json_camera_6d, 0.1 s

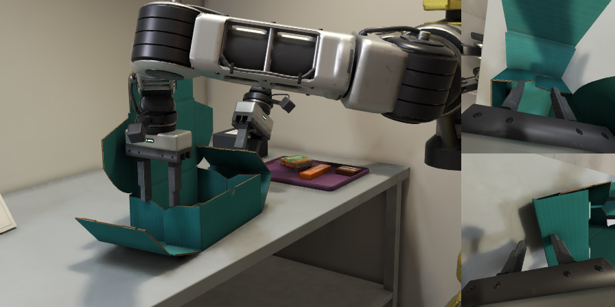R 28 18 1327, -24 94 -26, -42 -34 -84, 50. L -125 76 1078, 0 97 24, -86 -12 49, 51. Base. Camera 406, -3 -97 -23
{"right": {"position": [0.028, 0.018, 1.327], "rotation": [0.874, 0.088, -0.478, -0.425, -0.339, -0.839], "gripper": 0.050}, "left": {"position": [-0.125, 0.076, 1.078], "rotation": [-0.508, 0.207, -0.836, -0.862, -0.118, 0.494], "gripper": 0.051}, "base": [0.000, 0.000, 0.000]}

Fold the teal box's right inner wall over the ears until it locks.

{"right": {"position": [0.018, 0.018, 1.310], "rotation": [0.873, 0.092, -0.478, -0.426, -0.332, -0.841], "gripper": 0.060}, "left": {"position": [-0.122, 0.088, 1.078], "rotation": [-0.509, 0.207, -0.836, -0.861, -0.098, 0.499], "gripper": 0.052}, "base": [0.000, 0.000, 0.000]}
